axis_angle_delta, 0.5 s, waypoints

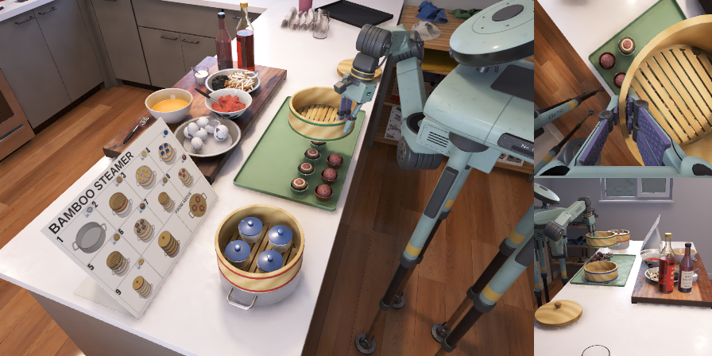R 414 166 204, 5 19 -98, 96 -27 0, 10. Base. Camera 11 974 809, 48 -55 -68, -75 -66 0

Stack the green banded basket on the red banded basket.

position: -6.1 19.2 0.0; rotation: 0.57 -0.81 0.11 0.4; gripper: 0.0
base: 0.0 0.0 0.0
